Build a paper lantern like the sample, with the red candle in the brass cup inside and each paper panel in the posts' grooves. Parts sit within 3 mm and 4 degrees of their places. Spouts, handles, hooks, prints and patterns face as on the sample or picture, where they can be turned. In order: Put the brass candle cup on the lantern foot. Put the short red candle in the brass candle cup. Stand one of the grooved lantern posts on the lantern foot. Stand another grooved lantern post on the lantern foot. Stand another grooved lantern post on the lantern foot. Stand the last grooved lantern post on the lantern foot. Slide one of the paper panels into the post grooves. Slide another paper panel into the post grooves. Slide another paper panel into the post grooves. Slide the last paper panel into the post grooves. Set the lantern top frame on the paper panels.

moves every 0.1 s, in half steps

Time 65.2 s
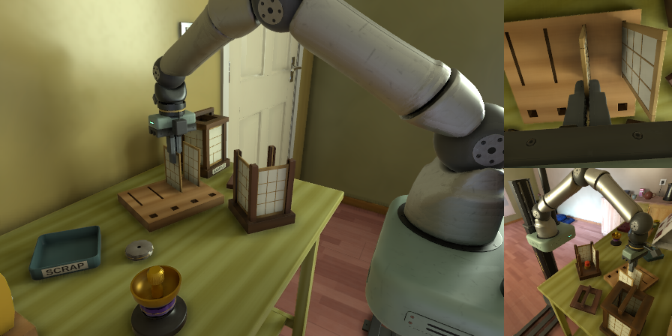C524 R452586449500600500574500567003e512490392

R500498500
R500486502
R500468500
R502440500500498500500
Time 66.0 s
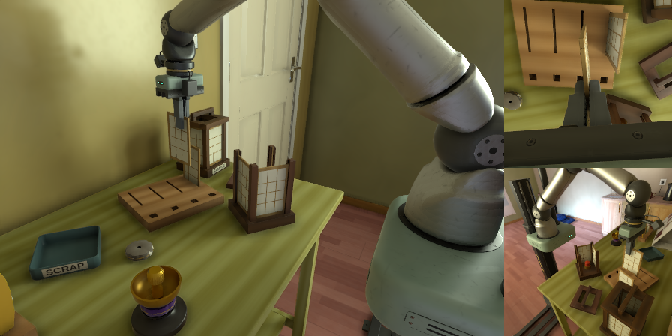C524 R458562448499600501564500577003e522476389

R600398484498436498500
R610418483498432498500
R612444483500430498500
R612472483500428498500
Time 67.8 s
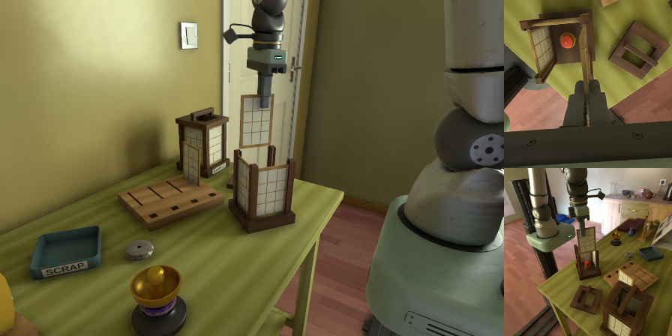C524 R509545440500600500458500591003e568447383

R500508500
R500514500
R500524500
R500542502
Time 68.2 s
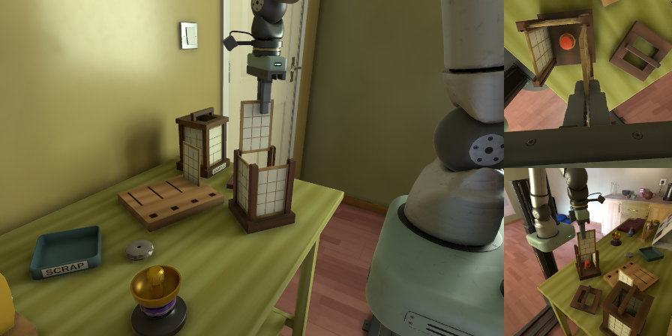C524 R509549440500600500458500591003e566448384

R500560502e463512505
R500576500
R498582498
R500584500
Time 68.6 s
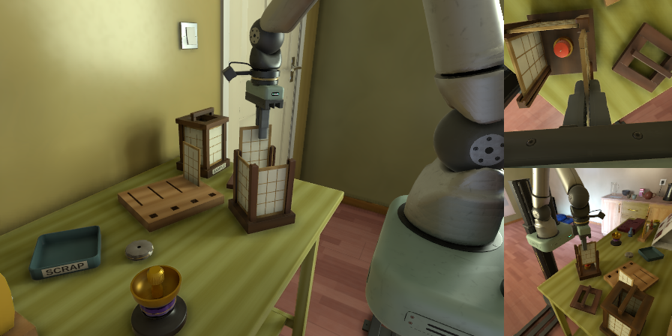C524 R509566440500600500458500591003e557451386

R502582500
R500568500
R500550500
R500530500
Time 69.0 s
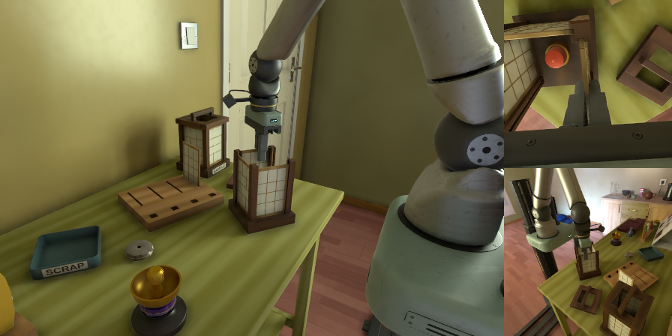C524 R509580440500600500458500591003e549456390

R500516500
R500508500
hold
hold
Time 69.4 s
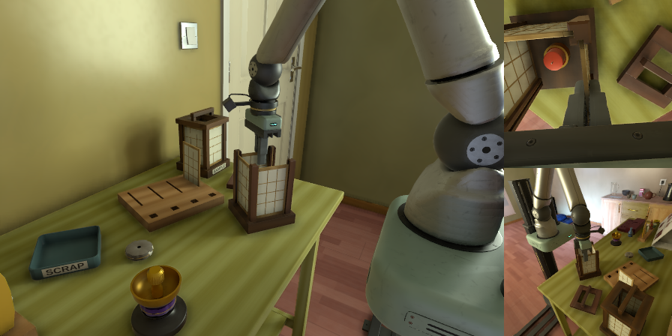C524 R509581440500600500458500591003e547457391

R500500500500500500529
hold
hold
hold
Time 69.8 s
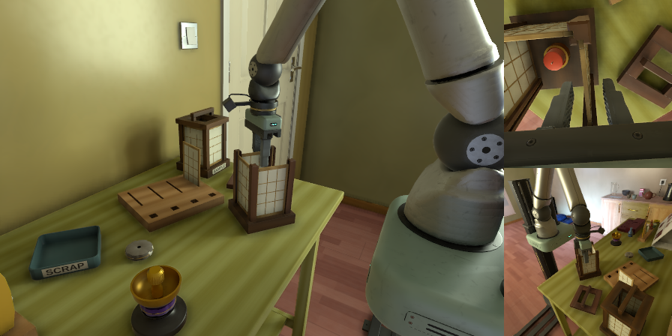C524 R509581440500600500458500591032e547457391

R500492500
R500474500
R500454500
R498438500500502500500
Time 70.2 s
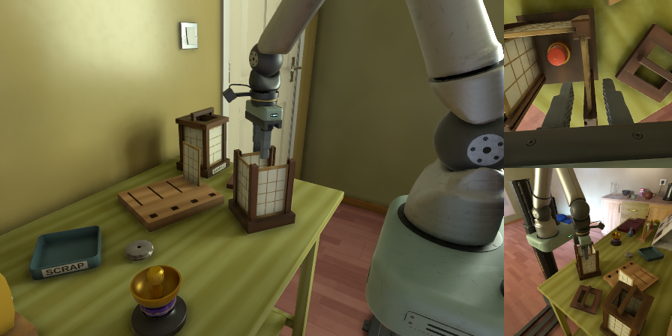C524 R509574440500600500459500591032e551455390

R483444507500512500500
R463468515500528500500
R436490527500550500500
R409498537500572500500e420544502
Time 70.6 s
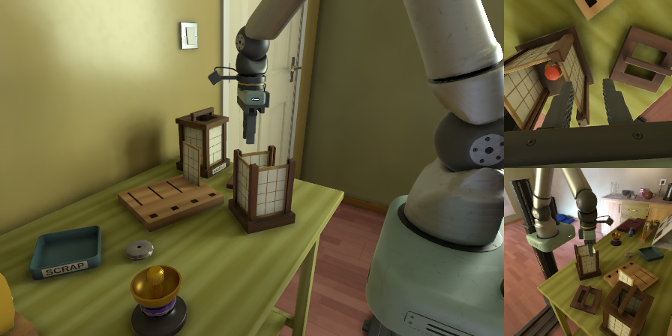C524 R498568444500600500487500599032e549455388

R392500544500584500500
R386502545500586500500
R392506544500586500500
R396516542500584500500
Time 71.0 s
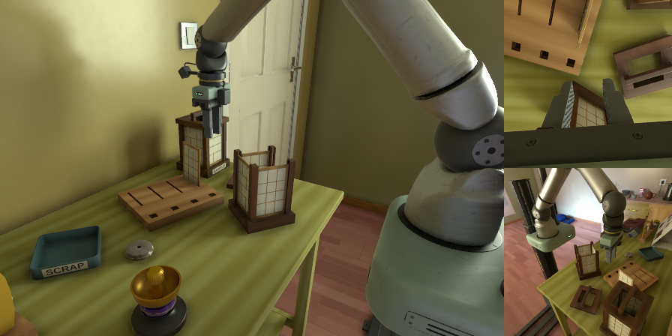C524 R477568453501600500542500591032e529470390

R413526535502568502500
R440534525502546502500
R469528514500526502500
R487516507500510502500
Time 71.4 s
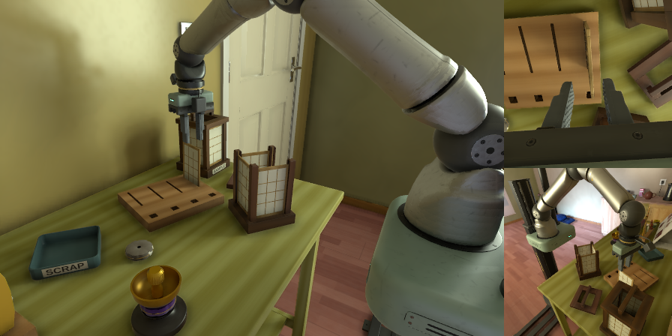C524 R463575458500600500574500568032e518483394

hold
R500500500500500500500
hold
hold
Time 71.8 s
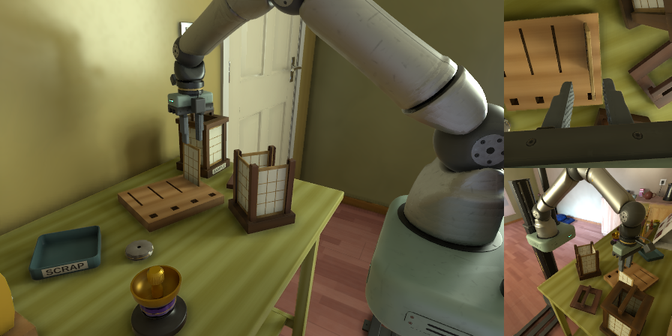C524 R462575458500600500574500567032e517484394

R502512500
R500526500
R500542500e486520499
R500550500
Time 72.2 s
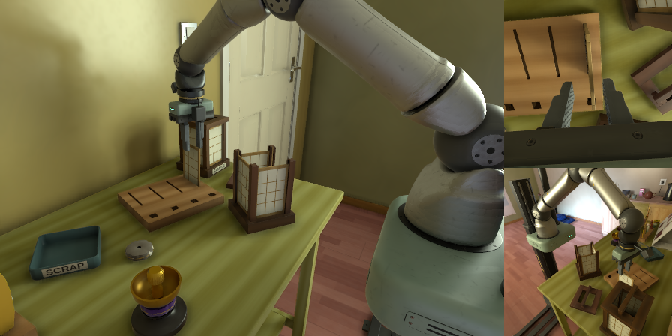C524 R463581458500600500574500568032e516486394

R500542500
R500526500500500500468
R502512500
hold
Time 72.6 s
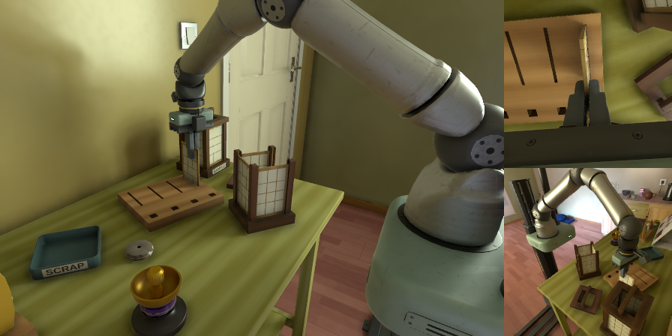C524 R463586458500600500574500568003e514489395

hold
R500498500
R500486500
R500468500
R502440498
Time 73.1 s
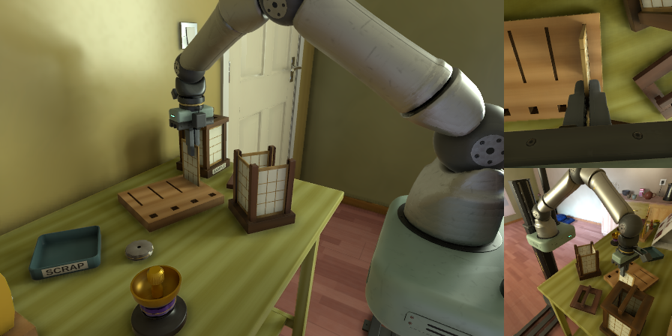C524 R463583458500600500574500568003e515487395

R506416496500502500500
R525398486500504500500
R548390476500508500500e549428460
R573390464500512500500
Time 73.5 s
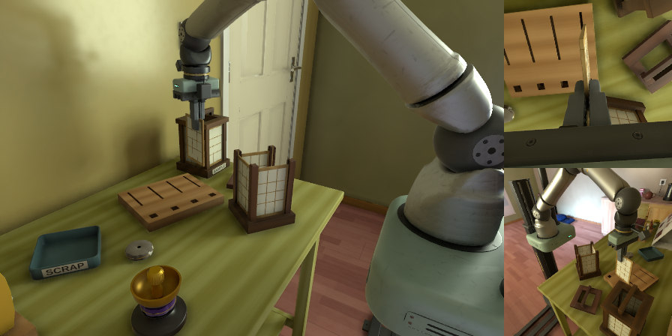C524 R468562456500600500576500565003e523475389

R590398455500512498500
R600418450500514498500
R602442450498516498500
R602472450498516498500
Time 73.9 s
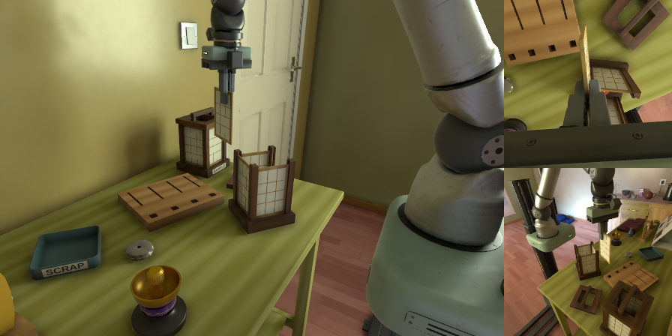C524 R489544445500600501583500557003e544457379

R602490450500514498500
R600498448500514500500
R598500450500516500500
R590502455498514498500
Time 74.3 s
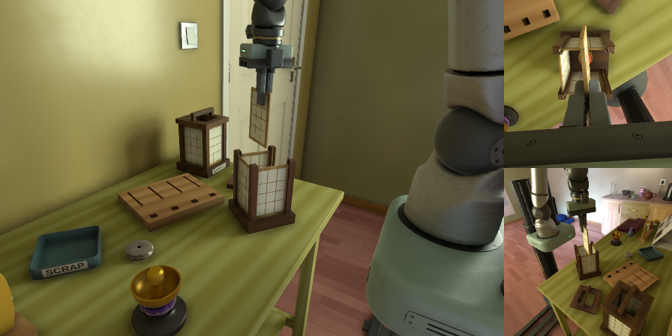C524 R511542434499600501588500547003e570446376

R573504464498510498500
R546508478500506498500
R523512488
R506510494500502500500
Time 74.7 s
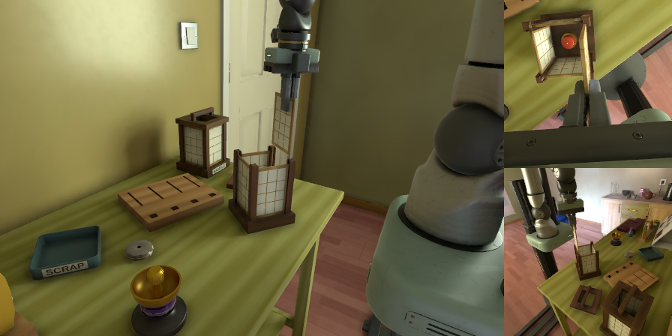C524 R523544429500600500591500542003e586444379

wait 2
R500500500
hold
R500502500
hold
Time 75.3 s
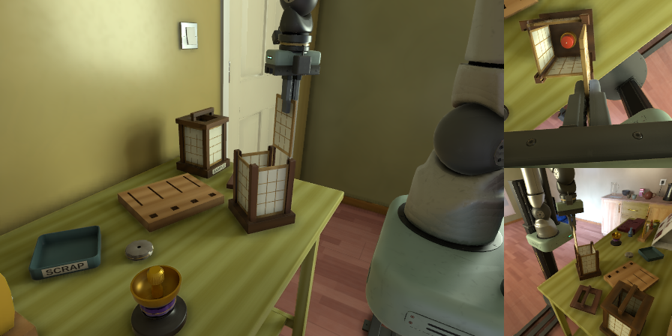C524 R523545429500600500591500542003e586444379

R500504502
R500508502
R500516500
R500524500
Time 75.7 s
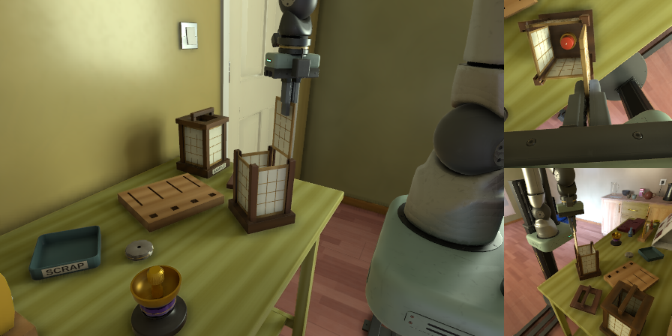C524 R523547429500600500591500542003e584444378

R500542500
R500560500
R500574500e421514482
R500582500
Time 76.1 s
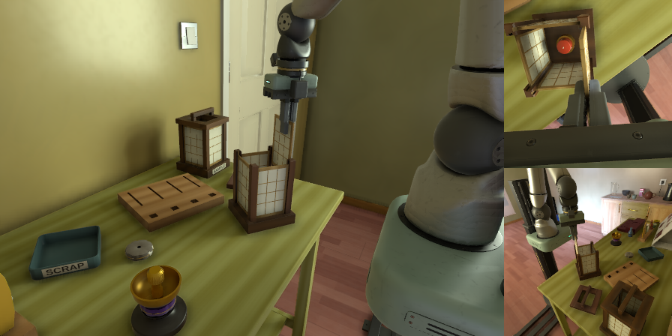C524 R523559429500600500591500542003e571446376

R500584500
R500582500
R500568500
R500550500
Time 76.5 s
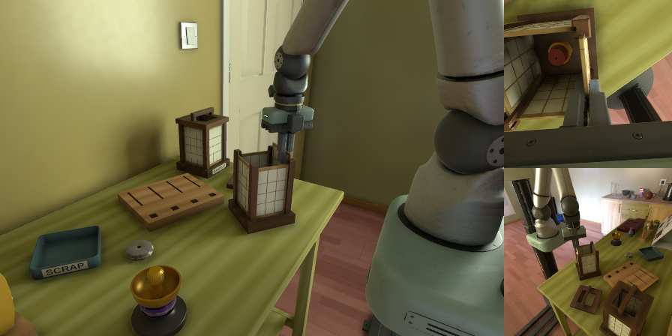C524 R523575429500600500591500542003e554451376

R500530500
R500516500
R500508500
hold
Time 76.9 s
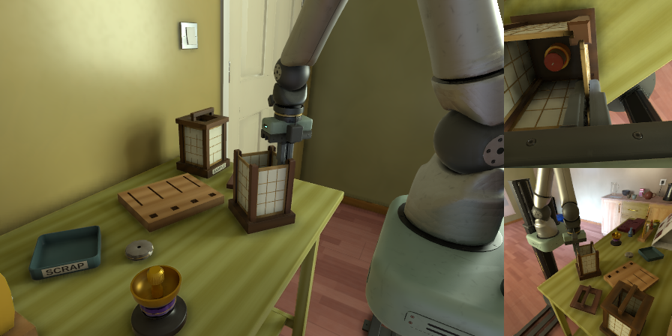C524 R523581429500600500591500542003e551453378

hold
R500502500500500500529
hold
hold
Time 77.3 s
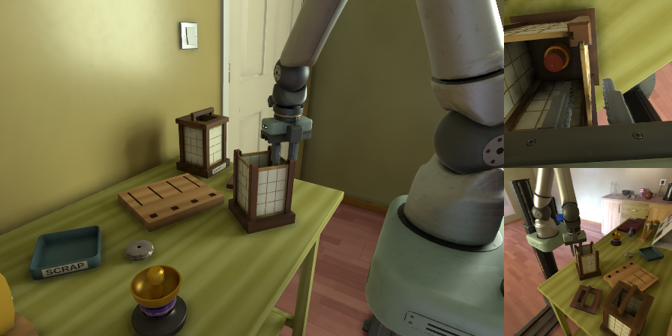C524 R523581429500600500591500542032e550453378

hold
R500492500
R500478500
R497456508500502500500
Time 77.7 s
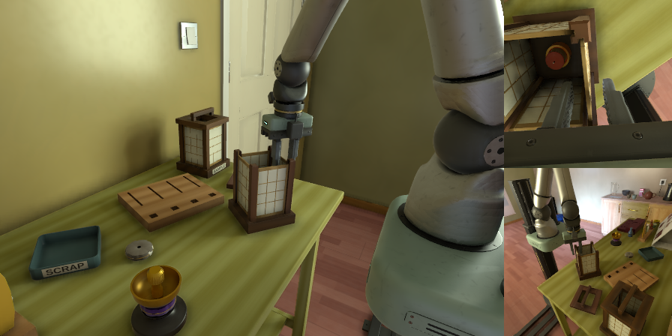C524 R523578429500600500591500541032e552452377

R490436521500508500500
R480434547500518500500
R470450572500528500500
R463474591500534498500e432534521
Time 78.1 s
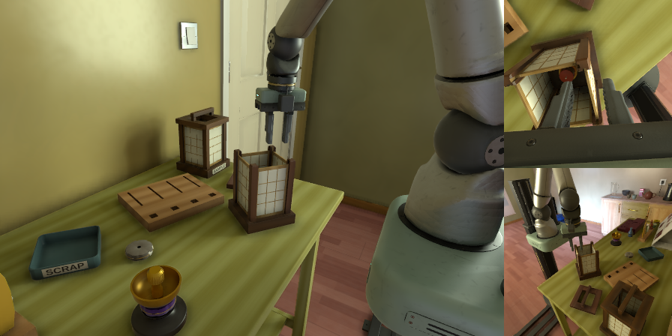C524 R519566439500600500596500529032e554451377

R460492601500538500500e411548533
R458516605500540500500e408560551
R458540607500540500500e410572567
R460570599500538500508e416582574
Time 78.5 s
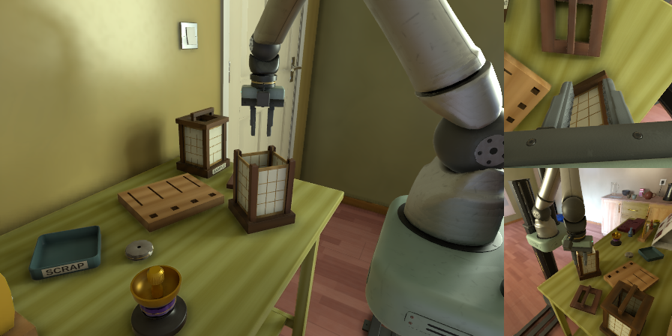C524 R509569461501600500600499500032e534465388

R465594584502532502500e426586572
R475604560502522502500
R485604533502512500500
R495586514502506500500
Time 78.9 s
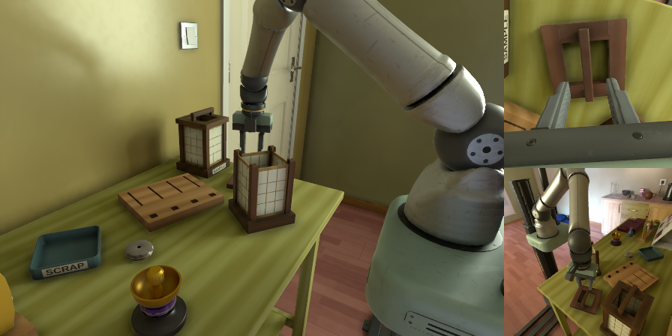C524 R504591475501600500598499482040e521482402

R498556504
R500528500
R500512498
hold
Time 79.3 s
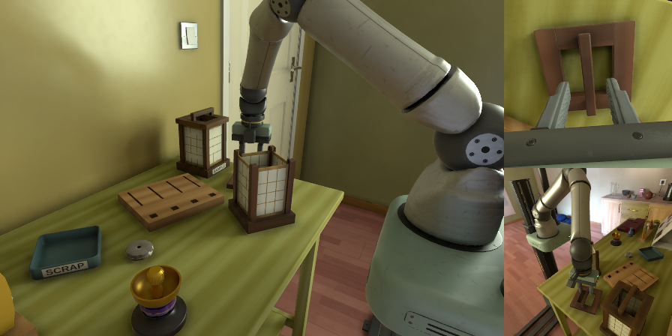C524 R503599476501600500598499481040e519486405

hold
hold
R500510500
R500520500
R500532500
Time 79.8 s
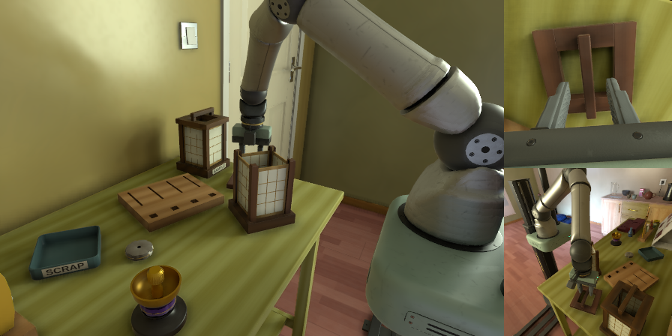C524 R504601476501600500598500481040e519487405

R500538500
R502532500
R500518500500500502460
R500508498
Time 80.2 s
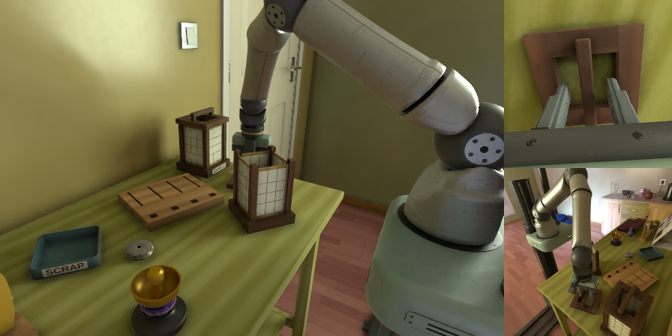C524 R504607476500600500598500481040e518490408

R500504500500500500500
hold
R500498500
R500486500
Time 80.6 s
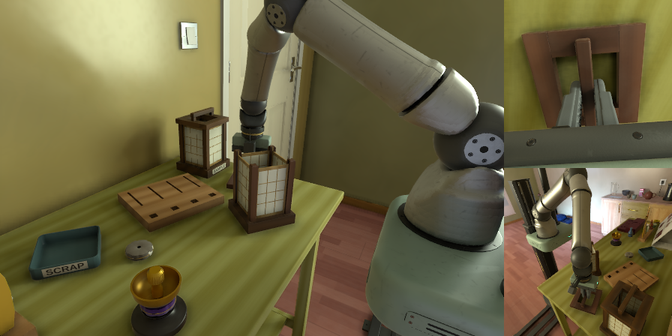C524 R504607475500600500598500481013e518490408

R500464502
R500432500e510468475
R500404498
R500386498
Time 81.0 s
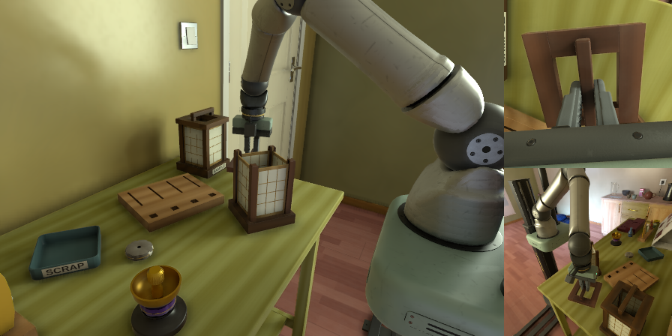C524 R504591475500600500598500481013e520483403

R498380494500504500500
R494382469500518500500
R491388441500532498500e528448424
R489408413498548498500e525454406
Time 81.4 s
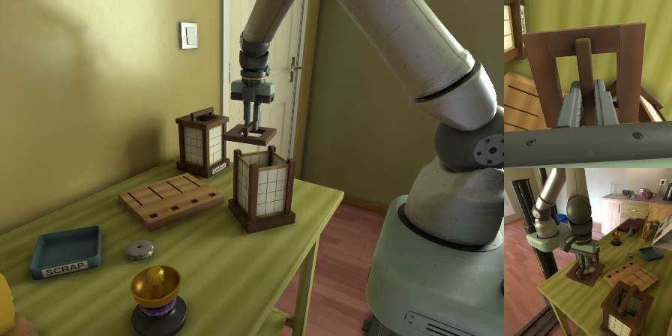C524 R503568469500600501595500469013e528471391

R492436393498560500500e530458398
R505466384500564500500e534464398
R517490383500566500500e536472402
R527504390498564500500e535478410
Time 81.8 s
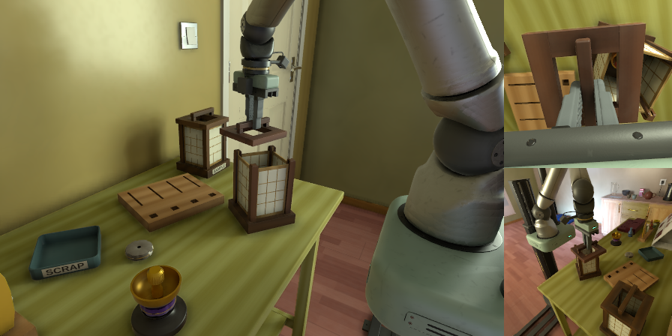C524 R504559441500600500565500424013e536462368

R534512402498558500500
R530522428500542498500
R520526455500526498500
R510518481498512500500
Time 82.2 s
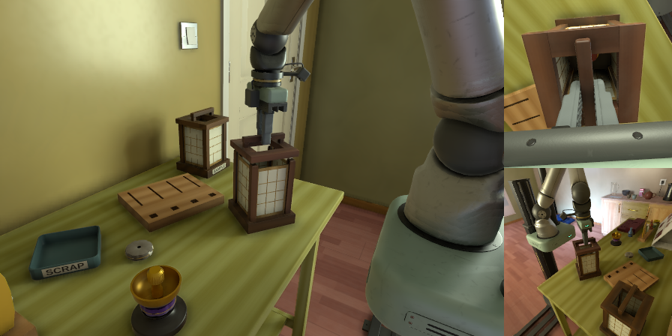C524 R510563428500600500543500410013e541460355

R504506496500504500500
hold
R498500500
hold
hold
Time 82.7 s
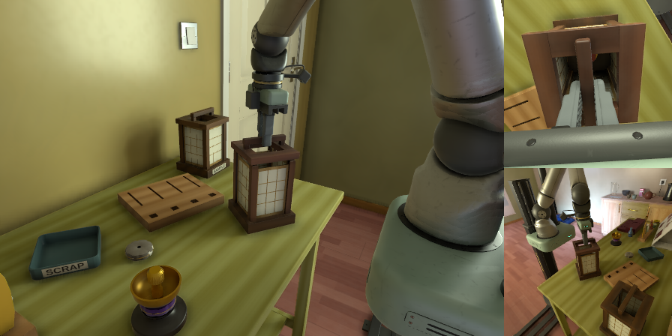C524 R510564427500600500541500409013e541461355

R500504500
R500508500
R500512500
R500514500
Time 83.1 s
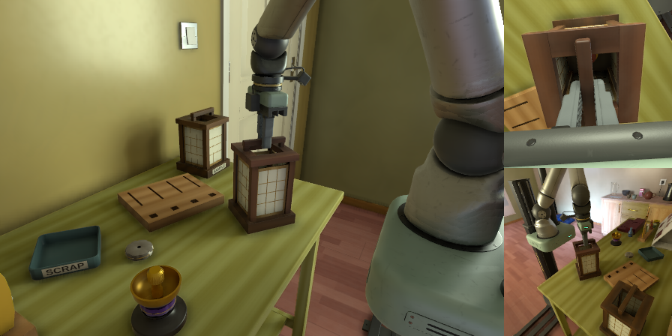C524 R510566428500600500541500409013e540461355

R500518500
R502520500
R502516498
hold
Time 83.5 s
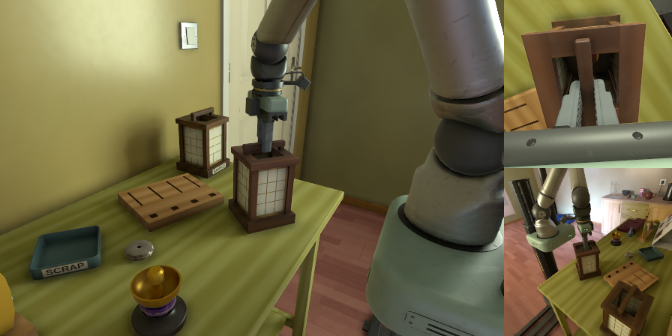C524 R510568428500600500541500409013e539462356

R500512498
hold
R500510498
R502508498
R502504498498500500527
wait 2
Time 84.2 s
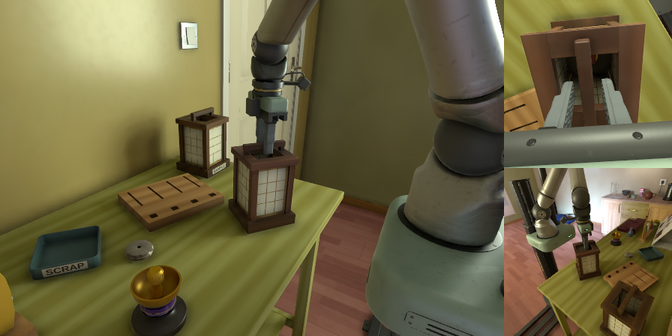C524 R510568427500600500541500409040e539462356

hold
R500496500
R500484500
R500470500
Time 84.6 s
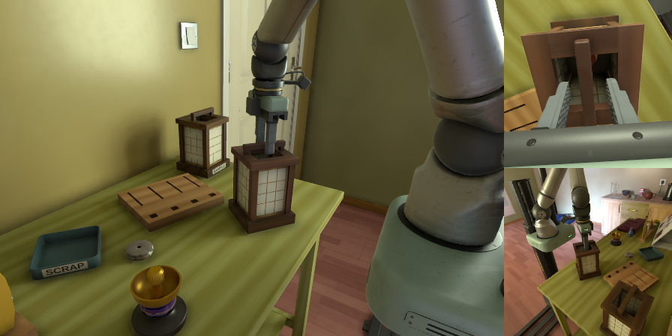C524 R510567427500600500541499409040e539461356

R498446500
R492426497
R481418490
R471424488e520494477
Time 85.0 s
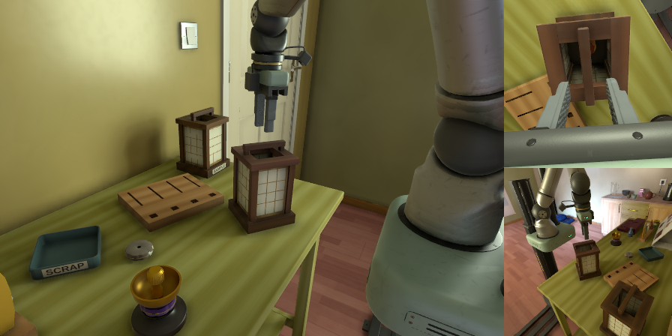C524 R508552427500600500541500409040e547457353

R471444488
R477464490
R488482495
hold
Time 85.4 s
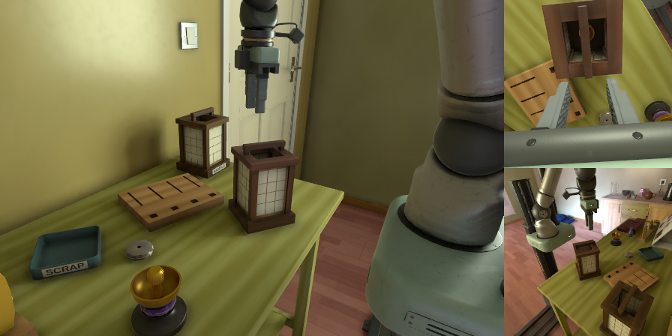C524 R504543424500600500541500409040e548457350

hold
hold
hold
hold
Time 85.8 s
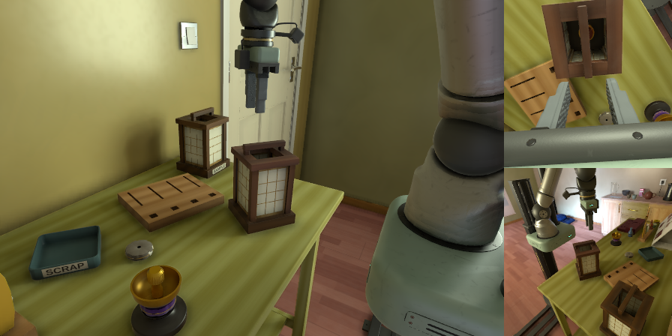C524 R504543424500600500541499409040e548457351

hold
hold
hold
hold
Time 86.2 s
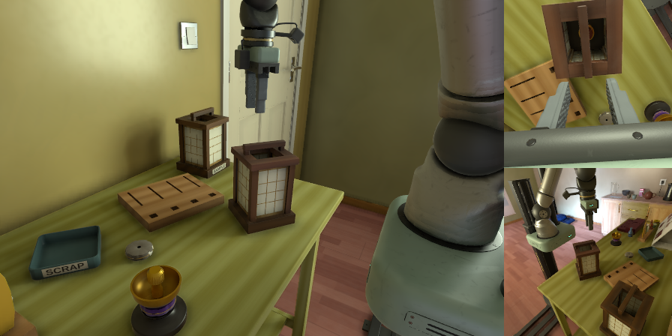C524 R504543424500600500541499409040e548457351

done
